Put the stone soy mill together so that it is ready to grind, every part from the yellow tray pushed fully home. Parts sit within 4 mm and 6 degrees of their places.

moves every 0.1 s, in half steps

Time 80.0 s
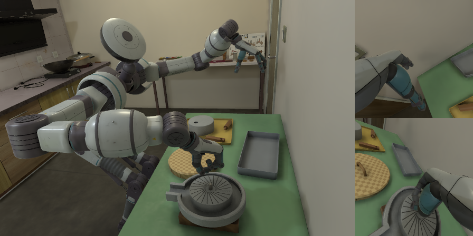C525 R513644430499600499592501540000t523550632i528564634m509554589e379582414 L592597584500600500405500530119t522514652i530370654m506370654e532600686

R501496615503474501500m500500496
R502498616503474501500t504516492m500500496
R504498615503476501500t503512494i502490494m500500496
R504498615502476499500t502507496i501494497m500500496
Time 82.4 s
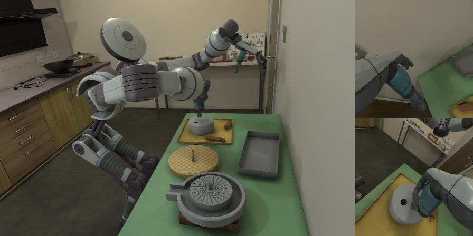C525 R516651562498600499516501599000t523551631i529564634m509555581e464559443 L592597584500600500405500530119t522514652i530370654m506370654e532600686

Rt500497501i500503501m500500497
R501500502t500496501i498504501m500501499
R500500500m500500503
Rt500499501i500501501m500500504
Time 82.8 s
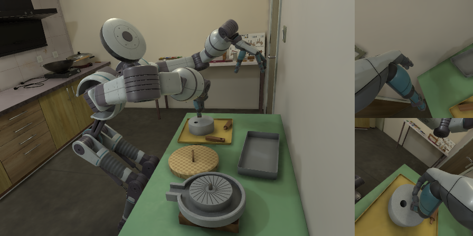C525 R516651563499600500515500599000t523547632i529568635m509555579e464560443 L592597585500600499405500530119t522514652i530370654m506370654e532600686

Rt500495507i498511506m500499508
Rt499467520i496536511m498508529
Rt497429513i498570505m497543554
Rt497423495i502572492m497587545
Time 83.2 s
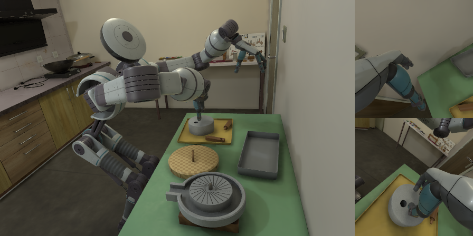C525 R516651563499600500515500599050t522514651i526605647m507563613e464560443 L592597585500600499405500530119t522514652i530370654m506370654e532600686

Rt498444483i504549488m499589522
Rt497473483i503522491
Rt501490491i502512494
Ri501507495m500513494
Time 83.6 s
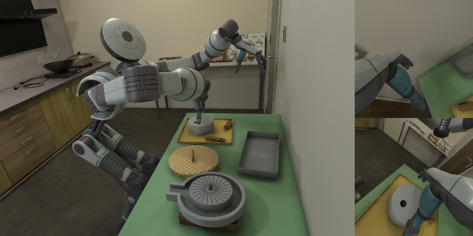C525 R516651563499600500515500599119t519457633i530656634m506651636e464560443 L592597585500600499405500530119t522514652i530370654m506370654e532600686

Rt502498497m500509496
Rt500499497i500500498
hold
Rt500502500i500497502m500499501
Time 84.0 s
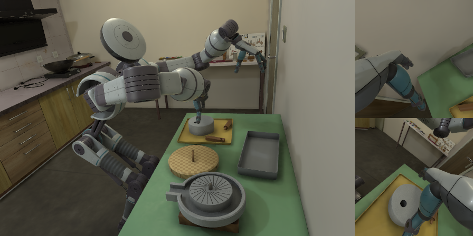C525 R516651563499600500515500599119t521456630i530659630m506660632e464560443 L592597584500600499405500530119t522514652i530370654m506370654e532600686

R500504500t500505504i500494506m500495505
R500510500t501507508i500491509m500492508e505520497
R502518499t501510509i500491509m500490509e506526495
R502524499499500498500t500505504i500498500m500498500e506528493
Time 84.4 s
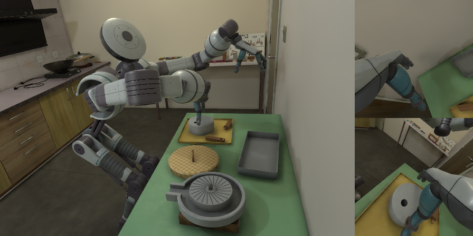C525 R517654563499600500515500599119t522465639i530650640m506651640e465563443 L592597584500600499405500530119t522514652i530370654m506370654e532599686

R503526501t500499499i500499500m500499500e508522498
R501526502t500501501i500498502m500498502e506514499
R500522500t500502503i500498503e507518501
R500520500t500504503i500496504m500496504e504526494
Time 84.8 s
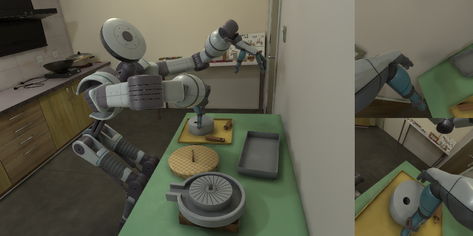C525 R517659563499600500515501599119t522466640i530649641m506649642e467567442 L592597585500600499405500530119t522514652i530370654m506370654e532600686

R500514500t500503502i500495504m500495504e502518495
R499512498i500495504m500495504e502510499
R500506500i500495504m500495504e499500498
R500504500500502500500t500502501i500495504m500495504
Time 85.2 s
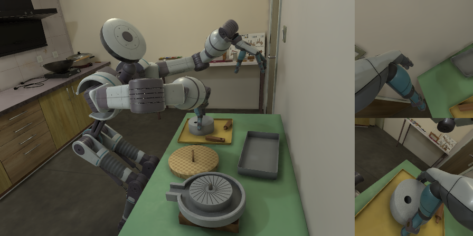C525 R517661563499600500515500599119t522469642i530643646m506643647e467570442 L592597584500600499405500530119t522514652i530370654m506370654e532600686

Rt500503502i500494504m500495504
R500498500500500500500t500504502i500493504m500494503
Rt500503502i500498500m500494503
Rt500499499m500494503
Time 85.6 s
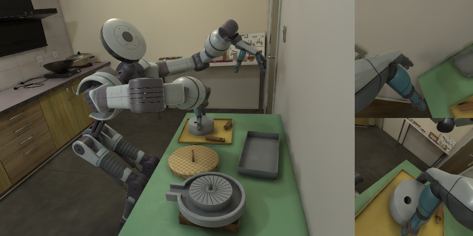C525 R517661563499600500516500599119t522472644i530640648m506638651e467570442 L592597585500600499405500530119t522514652i530370654m506370654e532600686

Rt500507502i500492503m500497500
Rt500517506i499485506m500494501
Rt500526508i499480507m500491501
Rt500523507i499480506m500490501
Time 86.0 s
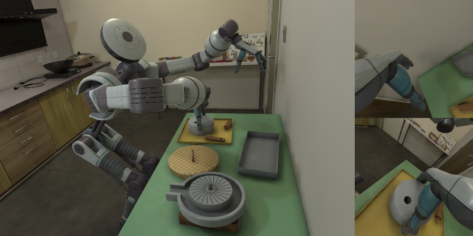C525 R517661563499600500516500599119t521476645i530639648m506637651e467570442 L592597584500600499405500530119t522514652i530370654m506370654e532600686

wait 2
R500496500i499480506
R500490500
R500478500
R500466500
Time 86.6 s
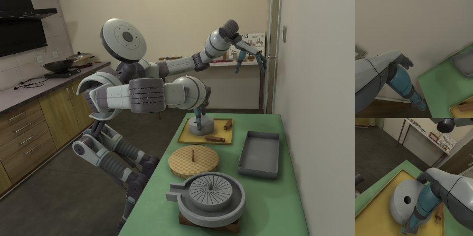C525 R517660563499600500515501599119t522476646i530639648m506637650e467569442 L593597584500600499405500530119t522514652i530370654m506370654e532600686

R501460502
R499460503
R498452501t499522505
R498460501
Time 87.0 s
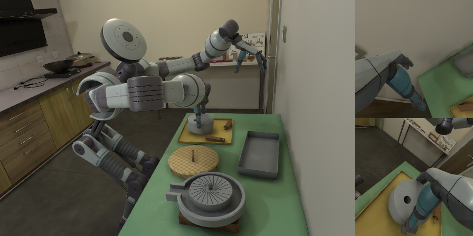C525 R517656563499600500516501599119t523477646i530639648m506637650e466567442 L593597584500600499405500530119t522514652i530370654m506370654e532600686

hold
hold
hold
hold
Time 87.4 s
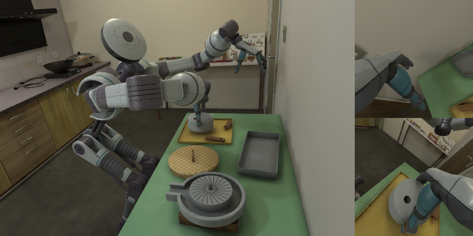C525 R517655563499600500516500599119t523477646i530639648m506637650e465567442 L593597584500600500405500530119t522514652i530370654m506370654e532600686

hold
R496480502
hold
hold
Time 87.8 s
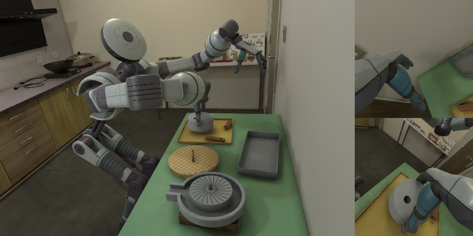C525 R517654563499600500516500599119t523477646i530639648m506637650e465566442 L593597584500600500405500530119t522514652i530370654m506370654e532600686

R498484501
hold
R498482501t499523506
R498476501
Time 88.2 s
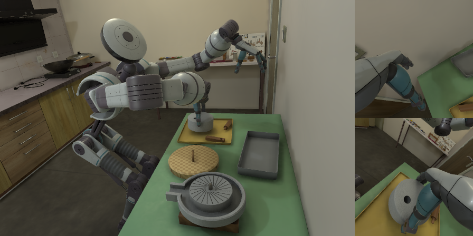C525 R517654563499600500516500599119t523477646i530639648m506637650e465567442 L593597584500600500405500530119t522514652i530370654m506370654e532600686

R498470501
R498462501
R496458502
R496456502
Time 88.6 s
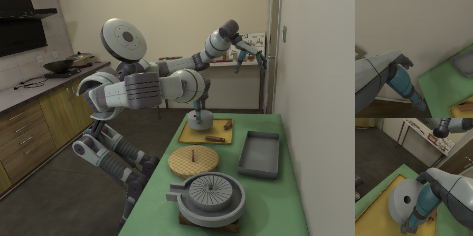C525 R517650563499600500516500599119t523476646i530639648m506637650e464565442 L593597584500600499405500530119t522514652i530370654m506370654e532600686

R496460502
R498466501
R500472500
hold
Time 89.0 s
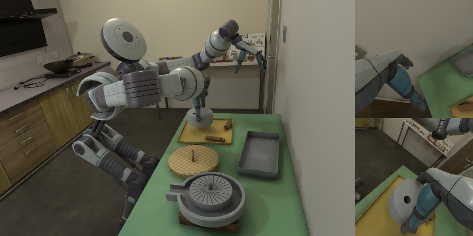C525 R517647563499600500516500599119t523476646i530639648m506637650e464563441 L593597584500600499405500530119t522514652i530370654m506370654e532600686

hold
hold
hold
hold
R496484500
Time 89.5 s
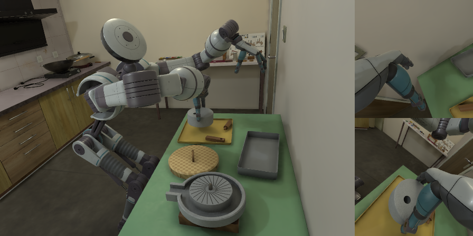C525 R517647563499600500516500599119t523476646i530639648m506637650e464563441 L593597584500600500405500530119t522514652i530370654m506370654e532600686

hold
hold
hold
R496478497500502500500
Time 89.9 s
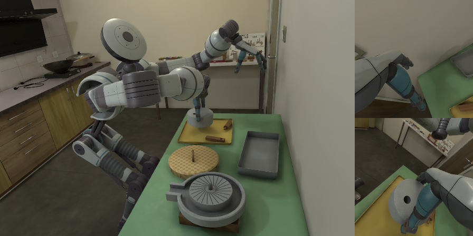C525 R517647563499600500516500599119t523476646i530639648m506637650e463563441 L593597584500600500405500530119t522514652i530370654m506370654e532600686

R498474490500506500500
R497466479499512498500
R496462469499516498500e461480479
R496456458500522500500
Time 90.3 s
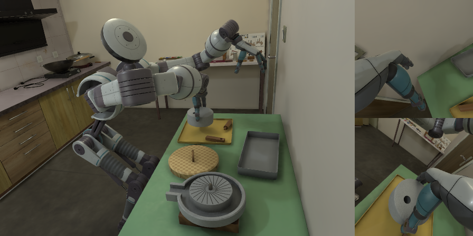C525 R517644559499600500523501597119t523476646i530639648m506637650e459561439 L593597584500600499405500530119t522514652i530370654m506370654e532600686

R496456449500526500500
R495452438499532498500
R495450429499534498500
R494448421500538500500
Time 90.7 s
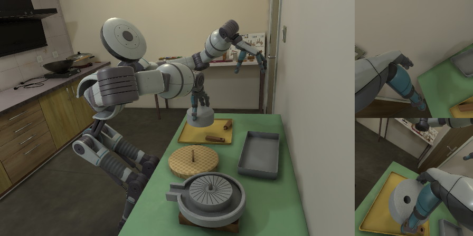C525 R516638547499600500543500590119t523476646i530639648m506637650e445556432 L593597584500600499405500530119t522514652i530370654m506370654e532599686

R496452416500540500500
R495454414498540501500e409492468
R495458414498540501500
R495462414497540499500
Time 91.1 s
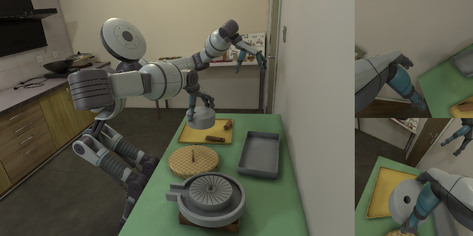C525 R516632529499600500567500574119t523476646i530639648m506637650e426555425 L593597584500600499405500530119t522514652i530370654m506370654e532600686

R496464411497540499500
R496464411497540499500
R496466411498540501500
R496468411500540500500e432524483
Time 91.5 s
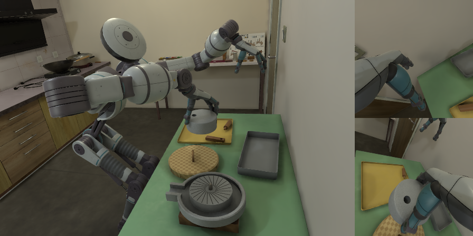C525 R515629511499600500586501551119t523476646i530639648m506637650e410557420 L593597584500600499405500530119t522514652i530370654m506370654e532600686

R496470411497540499500
R496472411497540499500
R494472412497540499500
R496472411497540499500
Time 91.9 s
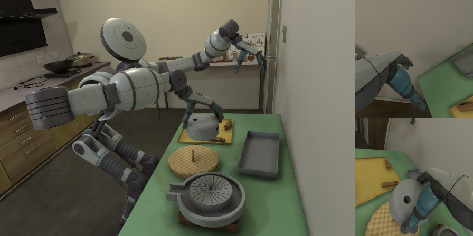C525 R514627492499600501597501525119t523476646i530639648m506637650e397564417 L593597584500600499405500530119t522514652i530370654m506370654e532600686

R496474411497540499500
R497476410497540499500
R496476411496540502500e471526494
R496476411496540502500e475526494
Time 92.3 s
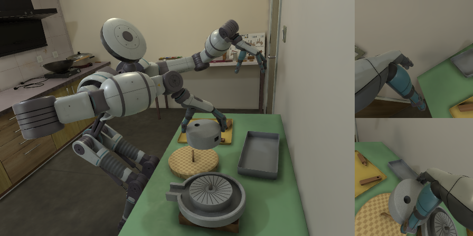C525 R514625473499600501600501496119t523476646i530639648m506637650e388570415 L593597584500600500405500530119t522514652i530370654m506370654e532600686

R496478411497540499500e477520498
R496478411497540499500e478510500
R497478413496540500500
R497478413496540500500
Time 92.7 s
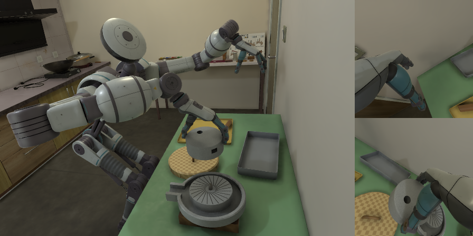C525 R513625454499600501594501467119t523476646i530639648m506637650e383574415 L593597584500600500405500530119t522514652i530370654m506370654e532600686

R497480413496540500500
R496484411498540501500
R496484411498540501500
R497484415496540500500
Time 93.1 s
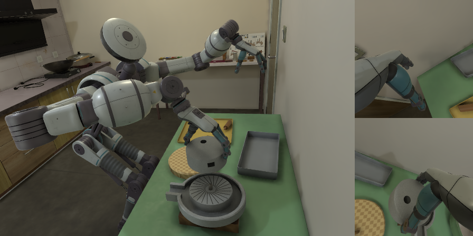C525 R513626436499600501581501441119t523476646i530639648m506637650e381576415 L593597584500600500405500530119t522514652i530370654m506370654e532600686

R497486419496538500500
R498486430496534500500
R498484439498528501500
R497484453498522501500
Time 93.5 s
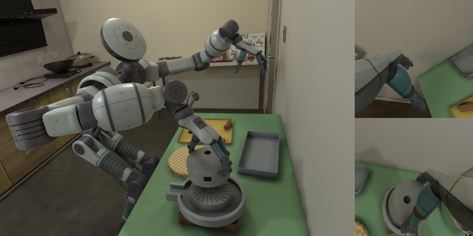C525 R512627420499600501564501423119t523476646i530639648m506637650e382575415 L593597584500600500405500530119t522514652i530370654m506370654e532600686

R497484461496518500500e511500499
R499482474496514500500e508502498
R499482483497510499500e504496500
hold
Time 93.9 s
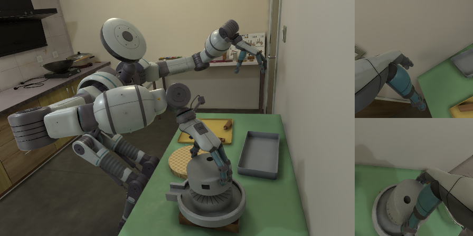C525 R512628413500600500555500417119t523476646i530639648m506637650e383576414 L593597584500600500405500530119t522514652i530370654m506370654e532600686

R497478504498500501500
R498476505
hold
hold
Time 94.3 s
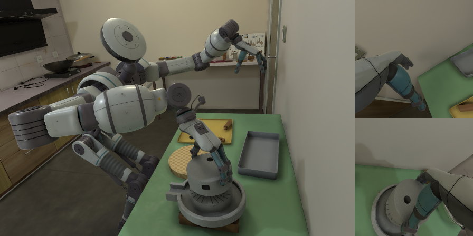C525 R512628412499600500555500417119t523476646i530639648m506637650e383575414 L593597584500600500405500530119t522514652i530370654m506370654e532600686

hold
R498478505
R499476507
hold
hold
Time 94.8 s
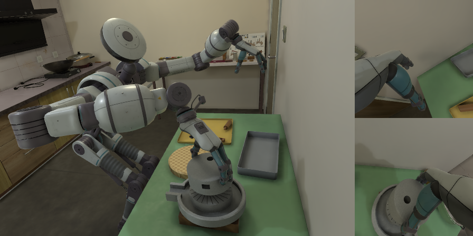C525 R512628413499600499555500417119t523476646i530639648m506637650e383575414 L593597584500600500405500530119t522514652i530370654m506370654e532600686

hold
R496484502
R495488503
R495494503
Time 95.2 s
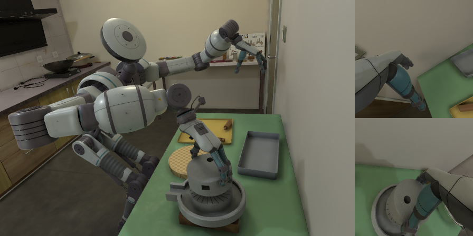C525 R512629413499600499555500417119t523476646i530639648m506637650e383575414 L593597584500600500405500530119t522514652i530370654m506370654e532600686

R495498503502500499500
R496500502
R496500502
R497500504499500498500
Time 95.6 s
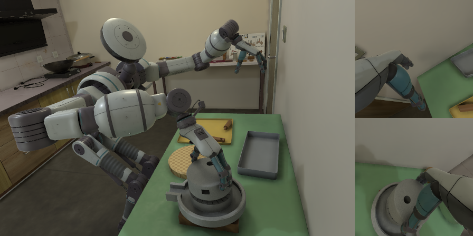C525 R512633412499600500555501417119t523476646i530639648m506637650e383577414 L593597584500600500405500530119t522514652i530370654m506370654e532600686

R495502504
R495502504
R497500504
R498500505
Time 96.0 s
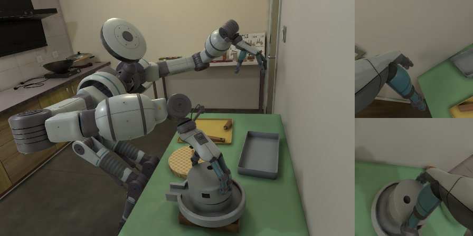C525 R512637412500600500555500417119t524476646i531639648m506637650e382578414 L593597584500600500405500530119t522514652i530370654m506370654e532600686

R497502504
R495500503
R494500501
R494502501
hold
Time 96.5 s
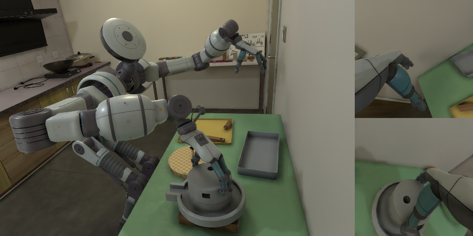C525 R512638413500600500555500417119t524476646i531639648m506637650e383578414 L593597584500600500405500530119t522514652i530370654m506370654e532600686

hold
R497490504
R500496504500502500500t500519505i499484505m500493501
R502494504t499506502i500495502m500497501
Rt501500500i501500500m501500500
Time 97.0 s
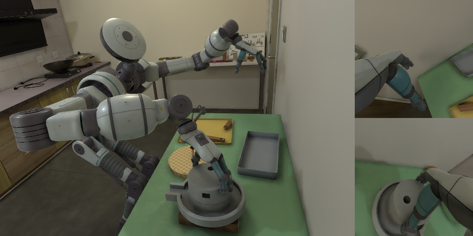C525 R512638413500600500555500416119t523476646i531640648m505638650e383577414 L592597584500600500405500530119t522514652i530370654m506370654e532600686

Rt500499500i500500499m500500499
R498494501t500499499i500500499m500500499
R498492501t498499499i500500499m500501499
R498488501t501497497i500503498m500503498
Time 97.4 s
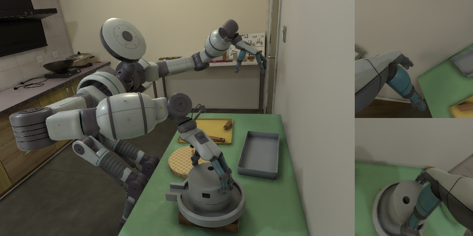C525 R512636413500600500555500416119t523474645i531641646m506640648e383577414 L592597584500600499405500530119t522514652i530370654m506370654e532600686

R500480504501498502500t501493495i499508495m500508494
R501476511500494500500t499492495i499509493m500510492
R505474524500486500500t498495497i499506495m500508494
R508476540500480500500t498503501i499496503m500498502
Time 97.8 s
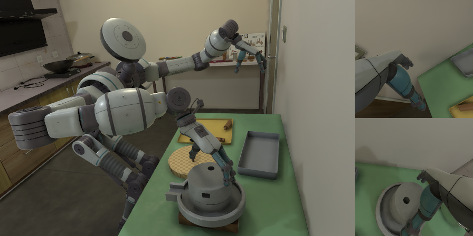C525 R513631417500600500560500420119t522467640i530650640m505650641e383576414 L592597584500600499405500530119t522514652i530370654m506370654e532600686

R513482556500472500500t499508505i500490507m500492507
R515488570500468500500t499511507i500487509m500488509
R517494578500464500500t500511507i500488508m500488508
R518498580500462500500t500506504i500489507m500489507
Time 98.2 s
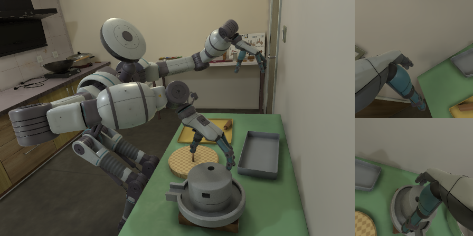C525 R516629431500600499577500436119t521479648i530636651m505636651e384574415 L592597585500600500405500530119t522514652i530370654m506370654e532600686

R518502580502460499500t500502501i500489505m500489504e511500499
R516502581503460501500t500501500i500488503m500489502
R518504580503460501500t500504502i500489501m500489501
R518504580502460499500t500507503i500492499m500489500
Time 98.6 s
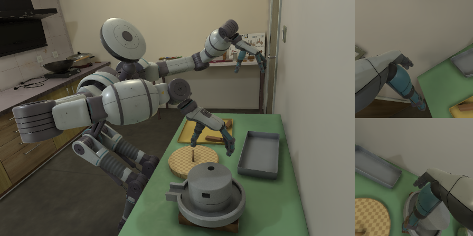C525 R520630448499600499592501461119t521482650i530619656m506622655e388572415 L592597584500600500405500530119t522514652i530370654m506370654e532600686

R519506582502462499500t500510504m500489500
R518506580502462499500t500511503i500495499m500489500
R518508580502460499500t500510502i500493500m500489500
R518510580502460499500t500509500i500490500m500489500
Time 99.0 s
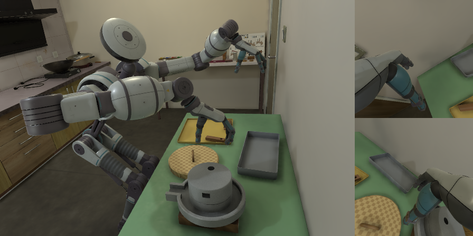C525 R524631464499600499599500488094t521495654i530611655m506608654e394567416 L592597585500600500405500530119t522514652i530370654m506370654e532600686

R518512580502462499500t500509500i500490500m500489500e540486505
R518512580502462499500t500509500i500489500m500489500e543486506
R518516580503460501500t500510500i500489500m500489500e548484508
R518516580503460501500t500511500i500489500m500489500e551484509
